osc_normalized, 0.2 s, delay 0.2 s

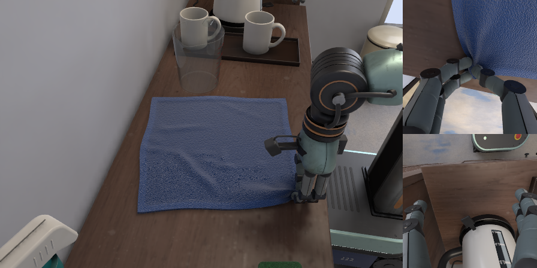R 329 -238 906, 0 0 -100, 0 100 0, 126, tips 0 -75 146, 12 74 147, -12 74 147. L 327 479 822, -1 5 -100, 17 -98 -5, 0, tips 0 11 144, 12 -5 146, -12 -3 146. Camera 444 859 1323, 12 -70 -71, -99 -17 0

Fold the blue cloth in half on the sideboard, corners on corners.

[0.000, 0.000, 0.000, 0.000, 0.000, 0.000, -1.00, 0.000, 0.000, 0.000, 0.000, 0.000, 0.000, 0.000, 0.000, 0.000, -0.002, -0.018, 0.070, 0.000, 0.000, 0.000, 1.00, 0.000, 0.000, 0.000, 0.000, 0.000, 0.000, 0.000, 0.000, 0.000]
